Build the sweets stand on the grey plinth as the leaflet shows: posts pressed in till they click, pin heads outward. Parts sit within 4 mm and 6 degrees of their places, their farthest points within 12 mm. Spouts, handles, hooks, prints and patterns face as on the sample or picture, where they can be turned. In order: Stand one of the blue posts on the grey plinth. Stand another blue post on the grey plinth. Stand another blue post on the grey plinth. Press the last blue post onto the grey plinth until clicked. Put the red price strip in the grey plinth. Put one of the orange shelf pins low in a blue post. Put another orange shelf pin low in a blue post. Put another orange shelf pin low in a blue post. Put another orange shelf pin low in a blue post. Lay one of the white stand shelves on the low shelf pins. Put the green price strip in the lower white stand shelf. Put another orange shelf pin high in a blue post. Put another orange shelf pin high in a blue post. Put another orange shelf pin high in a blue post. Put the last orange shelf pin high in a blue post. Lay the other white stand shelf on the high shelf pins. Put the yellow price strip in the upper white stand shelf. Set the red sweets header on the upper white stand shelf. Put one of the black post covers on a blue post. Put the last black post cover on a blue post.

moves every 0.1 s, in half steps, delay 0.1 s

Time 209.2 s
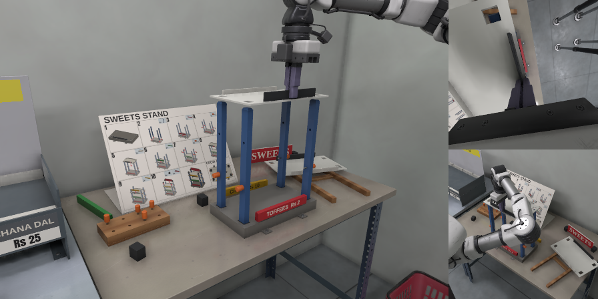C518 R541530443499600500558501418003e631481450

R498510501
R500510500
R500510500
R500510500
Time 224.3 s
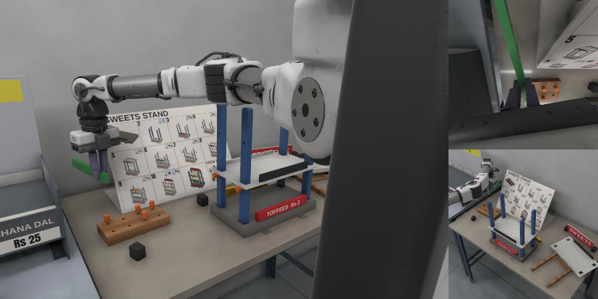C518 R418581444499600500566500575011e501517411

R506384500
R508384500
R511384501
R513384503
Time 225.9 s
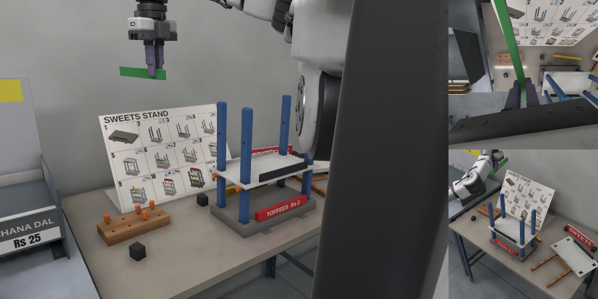C518 R460518451499600501566500575011e535483411

R613506518500508500500
R606502514500520500500
R594502511500532500500
R583502508499538498500
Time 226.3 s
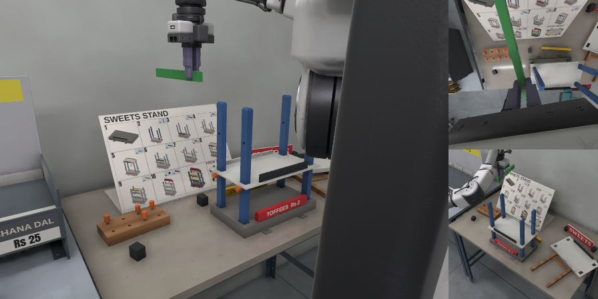C518 R482519454499600501573500568011e554485408

R576502506499540498500
R575498502500540500500
R574498498500540500500
R573496494500540500500
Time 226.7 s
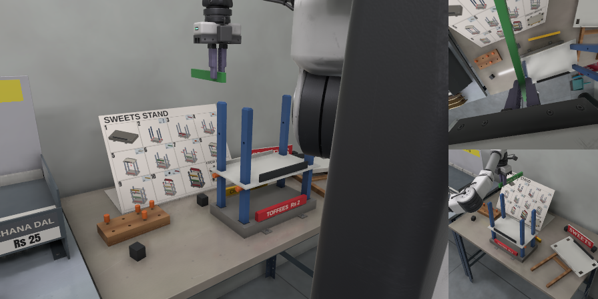C518 R498519455500600501589500545011e567484404

R572496490500540500500
R572494484500540500500
R571496478500540500500
R567500471500540500500
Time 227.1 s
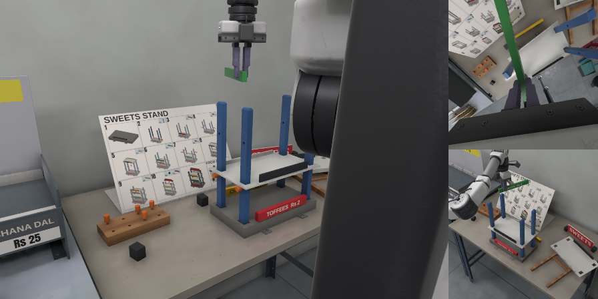C518 R513518452500600501598500518011e578483397

R563508466498540501500
R556522462498540501500
R547536462500540500500
R536550465499540498500
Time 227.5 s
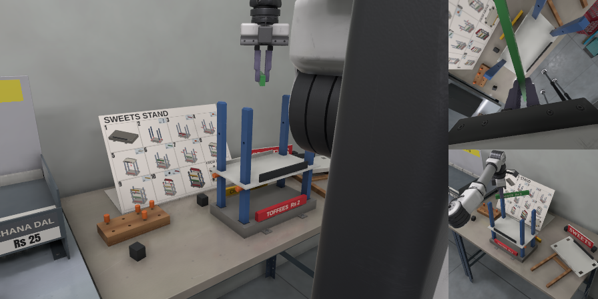C518 R525521445499600501599501490011e590482388

R527560472500540500500
R521568478500540500500
R516570481500540500500e525526485
R511570487500540500500
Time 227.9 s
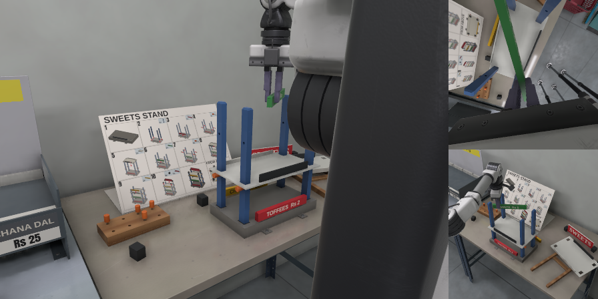C518 R530533439500600501593500462011e597485381

R507572490500540500500
R508574492500540500500
R506574492500540500500
R505574495500540500500
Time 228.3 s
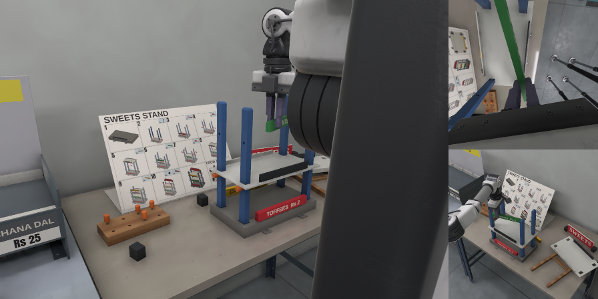C518 R532548437500600501578500438011e600489379

R503574495500538500500
R501574498500530500500
R499570498502520499500
R500554500502512499500
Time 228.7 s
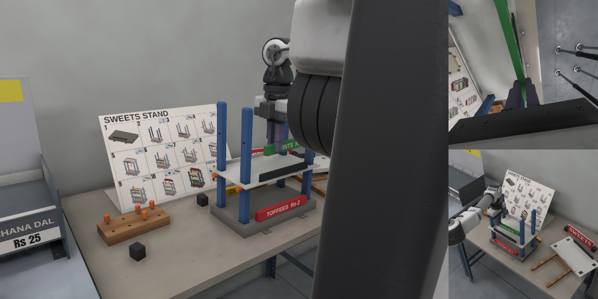C518 R532564436501600501561500421011e602494380

R502536499500508500500
R500518500
R500508500
hold
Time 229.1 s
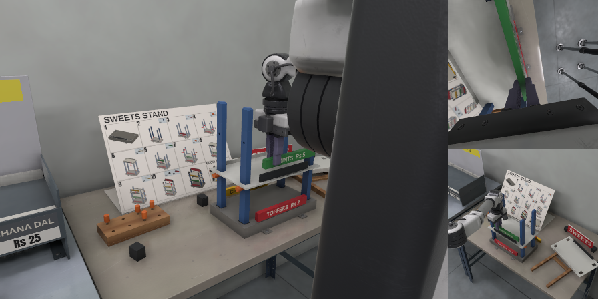C518 R532570436501600501557500418011e602498381

hold
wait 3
R492500494
R484502488
R482502486
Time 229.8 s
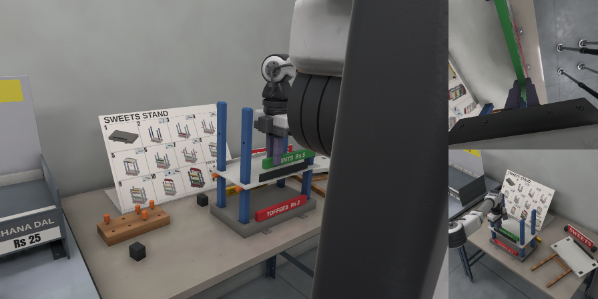C518 R532570436501600501557500418011e602498381

R487502489498500499500
R492502494
hold
hold
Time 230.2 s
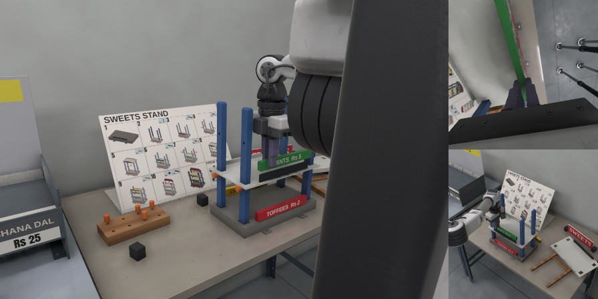C518 R529571434501600500557499418011e600497382

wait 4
R498502501
R498508501
R498512501501500502500
R500512500
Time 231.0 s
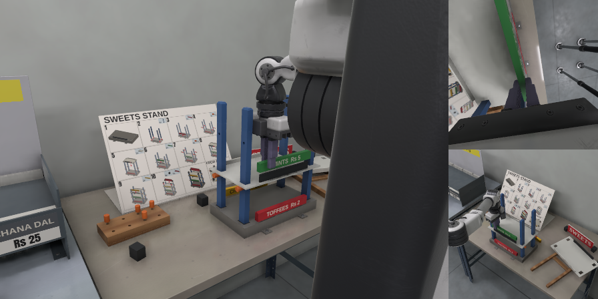C518 R529572434501600500557499418011e600498383

R500510500
R500510500
R500512500
R500512500
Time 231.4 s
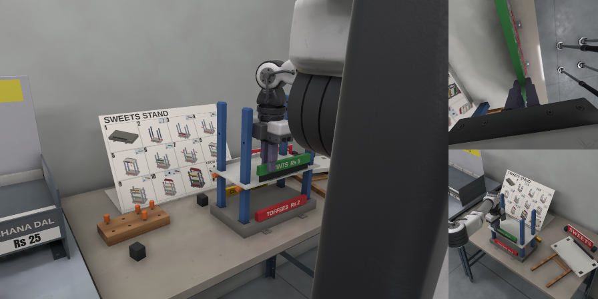C518 R529574434500600500557500418011e601499383

R500514500
R500516500
R500516500
R498516501
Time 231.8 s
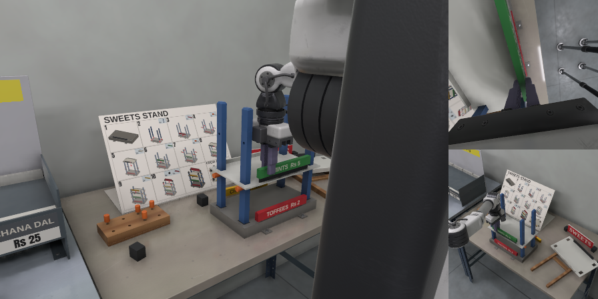C518 R529576434501600501557500418011e600500383

R498518501
R498518501e502518501
R500518500e502522501
R500516500e501516502
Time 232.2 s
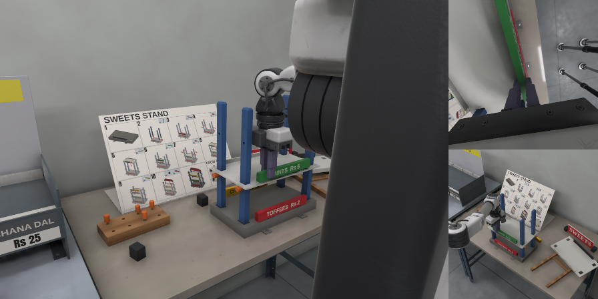C518 R529579434501600501557500418011e600501384

hold
R498508501
R498504501
R498498501
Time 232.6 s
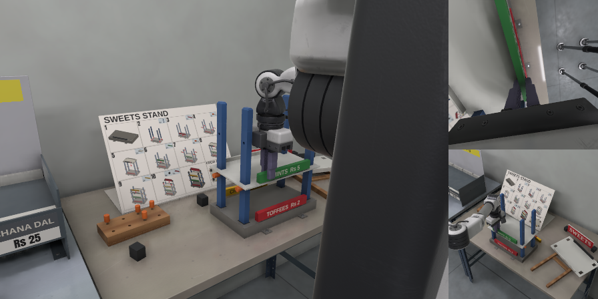C518 R529579434501600500558500418011e601502384

hold
R500498500
hold
hold
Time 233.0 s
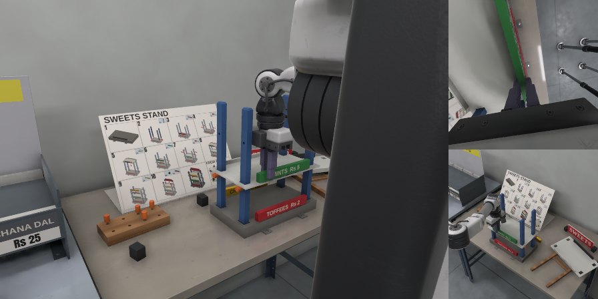C518 R529579434501600500557500418011e601502384

hold
R500500500498500501519
hold
hold
hold
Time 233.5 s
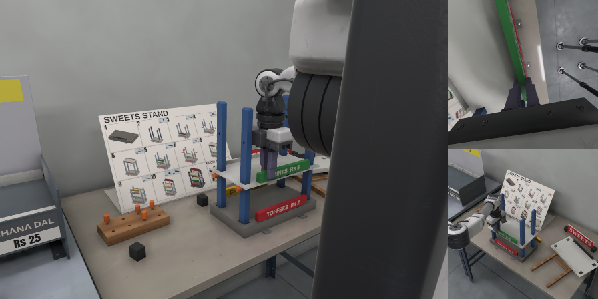C518 R529579434501600500557499418011e600502384

hold
hold
hold
hold
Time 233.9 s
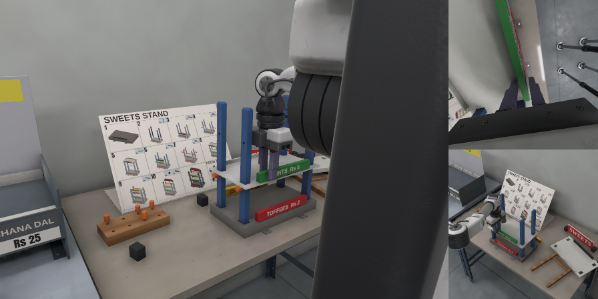C518 R529579434501600499557499418030e601502384

R500496500
R500480500
R500458500
R500430500
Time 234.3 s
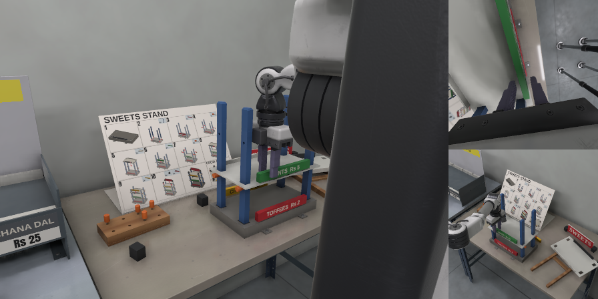C518 R529576434500600499557499418030e601501383

R498410501
R496396501
R494390502
R492386500499500498500
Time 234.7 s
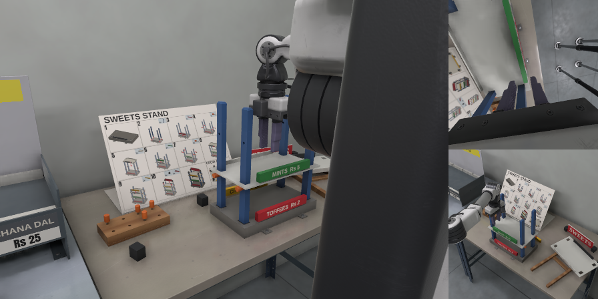C518 R528557434500600500557499418030e600493381

R488386501501502496500e481448497
R480388502502506493500e472464512
R474390503504508491500e467472522
R460398505503510489500e454478536
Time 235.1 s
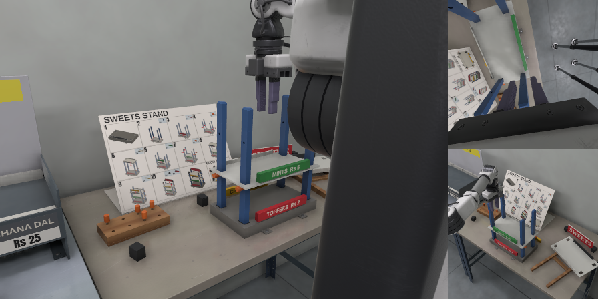C518 R525534434504600501555499417030e596483381

R444410507505510488500e438476546
R422442509504510486500e419470554
R404476512504510484500e405466554
R396510514506510484500e397474554
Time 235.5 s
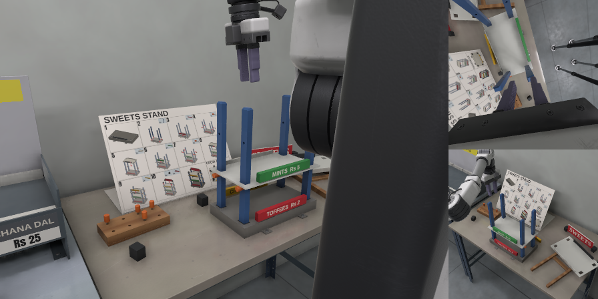C518 R513518436512599503549496413030e585477389

R399534518508508483500
R406552520508508483500
R410562521508508483500
R414570520510510483500
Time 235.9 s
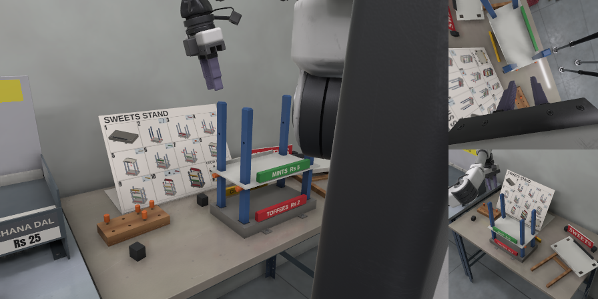C518 R493526440525597506543494410030e563474400

R418576519510510483500
R424580517511508480500
R427582514511508480500
R430584511511508478500e389538519
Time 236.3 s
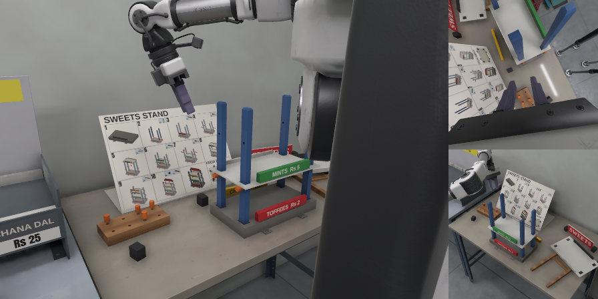C518 R477541444538592510536495407030e541479408

R434586510511508478500
R438590507513506478500
R441594504514506477500
R447596502513506478500
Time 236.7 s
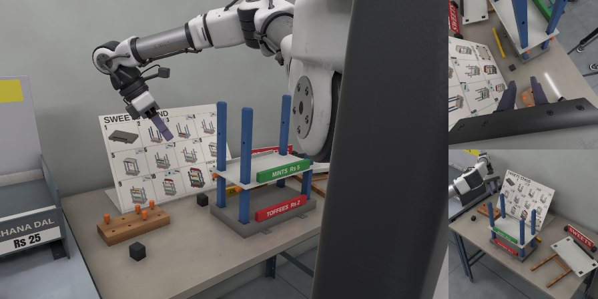C518 R463559446553584514530496405030e519488411

R453600503511506480500e395562481
R463606502508504485500e413562479
R469606500
R479596500
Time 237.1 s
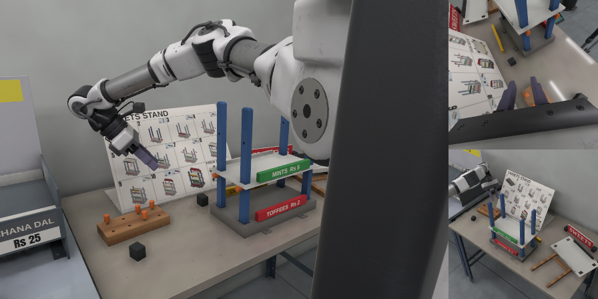C518 R454579446564575517526499404030e498501408

R487578499
R494554500
R498536499
R500518500
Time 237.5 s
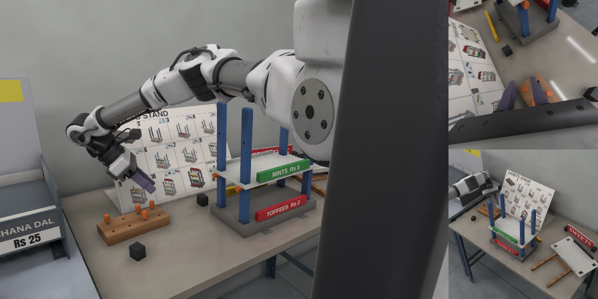C518 R452593446564575517526499404030e491513406

R500508500
hold
hold
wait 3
R501516504501500498500
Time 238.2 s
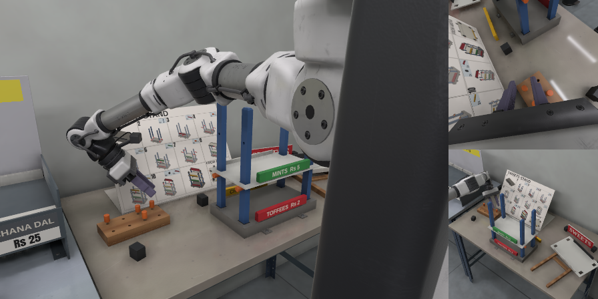C518 R452596446564575517526500404030e491514406

R502532506503500497500
R502542506
R501540504
R500530500
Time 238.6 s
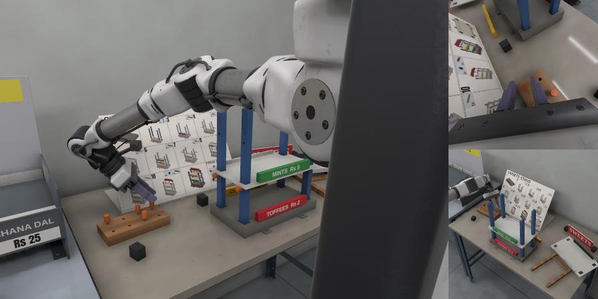C518 R452602447565574518526500404030e489518405

R499520498
hold
R500504500
hold
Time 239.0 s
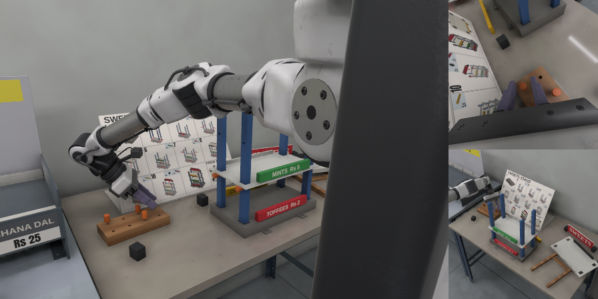C518 R452605447565574518526501404030e488521405

R500500500500500500470
R500500500
hold
hold
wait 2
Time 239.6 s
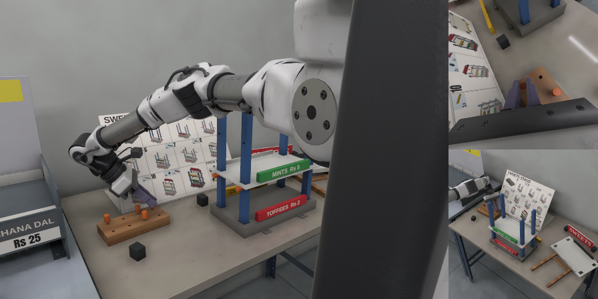C518 R452605447565574518526500404013e488521405

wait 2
R500492500
R500482500
R500468500
R500460500
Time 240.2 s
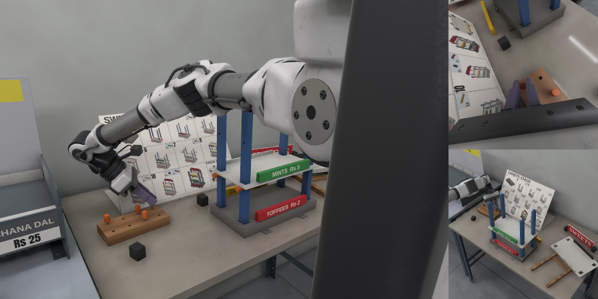C518 R452603447565574518527501404013e488520405

R500444500
R504430501
R509410502499498502500
R513398503497494505500
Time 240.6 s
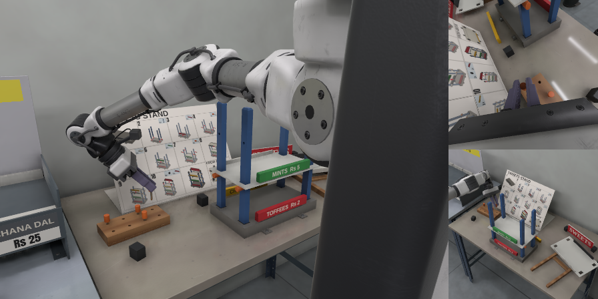C518 R452591447565574518527501404013e491513406

R520390505494492508500
R528390505492492508500
R536390509493490512500
R540394510494488514500
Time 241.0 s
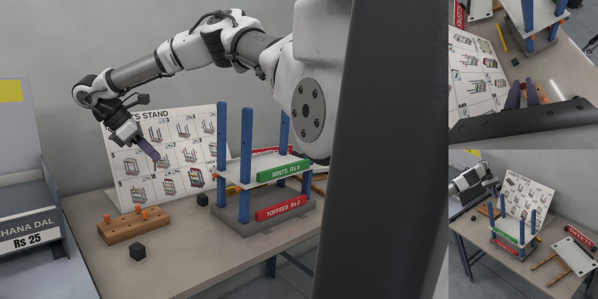C518 R457569448559579519532499405013e502497409

R547396512492488517500
R551400513492486517500
R557404517493486519500
R562408520493486519500e606462491
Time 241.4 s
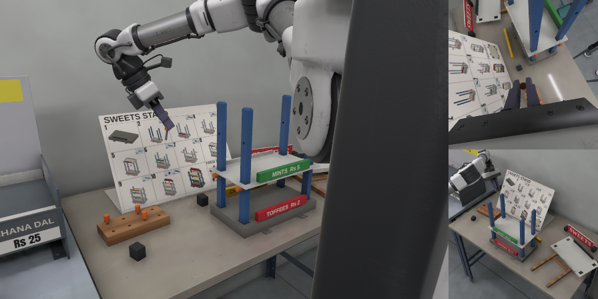C518 R467548450547586521542499409013e519480408

R562410522493486521500e613490497
R565412525496484522500e613502495
R568416529496484524500
R571418532495484526500
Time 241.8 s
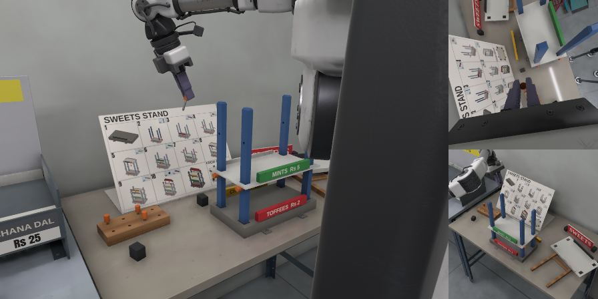C518 R479530455531593522551503414013e541475407

R570420535495484528500e590476465
R571422538495482528500
R573426540498482530500
R576432541498482532500
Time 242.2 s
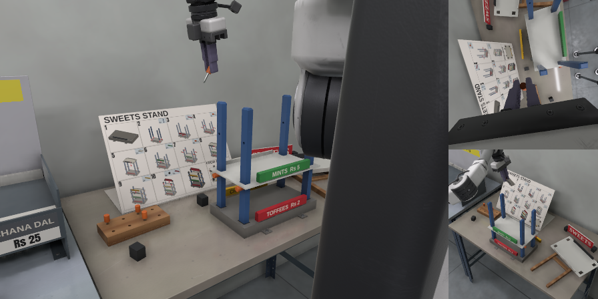C518 R494513461509597522560512421013e560472400

R579438544499482534500
R583444545499480534500
R585456545500480535500
R588468542502482537500
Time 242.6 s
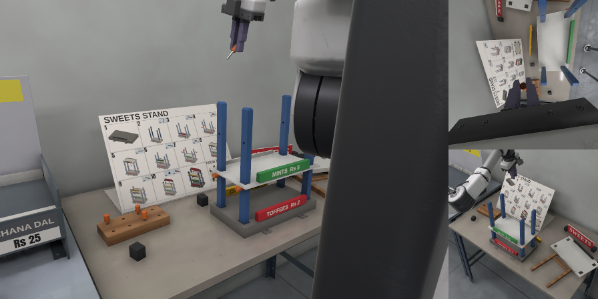C518 R511501470483596521565526429013e575476395

R590484539502482537500
R589498535502482537500
R583516531502482537500
R582530525502484537500
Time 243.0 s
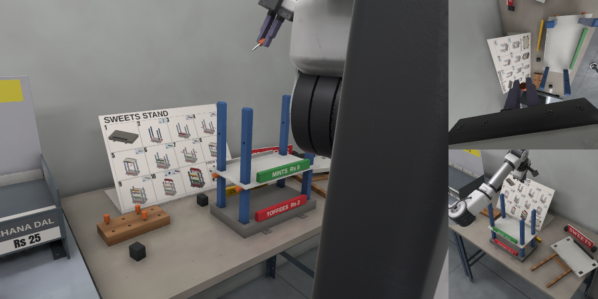C518 R529498477457588518564545438013e585486393

R576542518504484536500
R570548512504486536500
R562554508504486536500
R559556504504486538500
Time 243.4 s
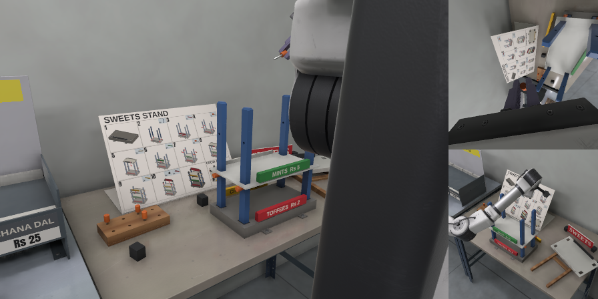C518 R544507480434573515557562446013e593501392

R554558501504486538500
R552560500504486538500
R551566498504486536500
R555574497506488536500
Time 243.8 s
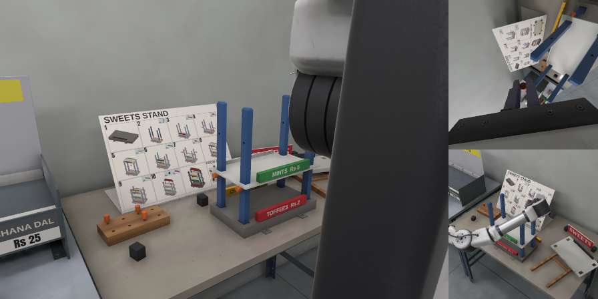C518 R555519480415553510543578454013e596516390

R556582493504490530500
R557592490503492524500
R556598486
R551602484501498504500
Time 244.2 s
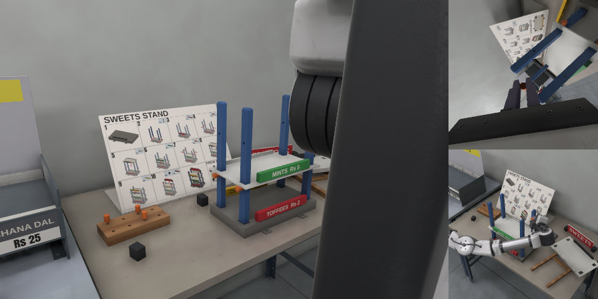C518 R567536479406534505529586459013e594528391

R538590481
R526574480
R509548481
R498528484
